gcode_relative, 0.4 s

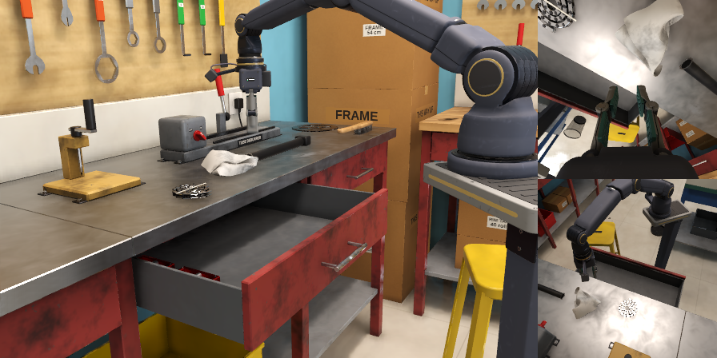R 619 282 268, 0 0 -100, 98 -18 0, 30. Camera -540 479 438, 95 -19 -25, -20 -98 -3

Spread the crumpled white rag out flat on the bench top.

G91 G1 X1.6 Y2.0 Z-6.7 A-0.3 B-6.3 C5.1 S30.2
